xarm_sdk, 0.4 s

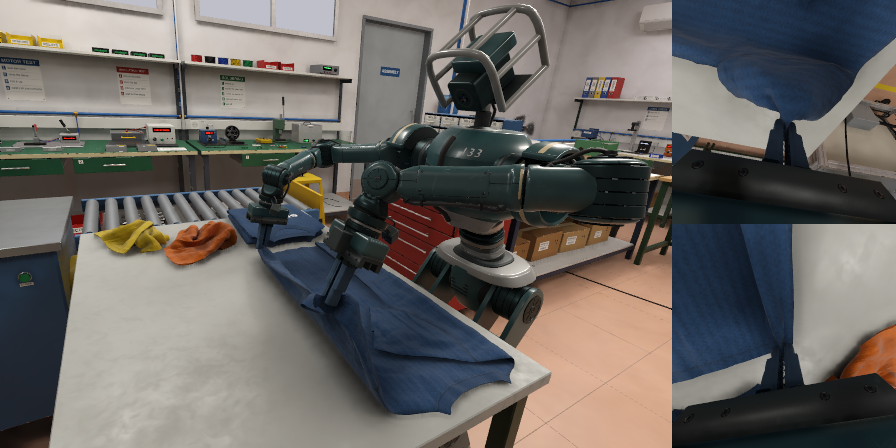R 500 -322 846, 20 -1 -98, 98 1 20, 4. L 557 185 958, 42 0 -91, 0 100 0, 4. Base. Camera 839 649 1274, -49 -81 -33, -86 50 6
right.set_servo_cartesian([499.9, -322.2, 846.4, 168.5, 1.0, 90.7])
right.set_gripper_position(32)
left.set_servo_cartesian([556.7, 184.6, 957.8, -179.9, 24.6, -179.9])
left.set_gripper_position(34)
base.move(0.0, 0.0, 0.0)

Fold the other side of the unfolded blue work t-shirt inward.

right.set_servo_cartesian([482.2, -322.5, 850.2, 164.2, 0.8, 90.6])
right.set_gripper_position(42)
left.set_servo_cartesian([501.7, 183.8, 974.6, -180.0, 24.4, -179.9])
left.set_gripper_position(44)
base.move(0.0, -0.1, 0.0)
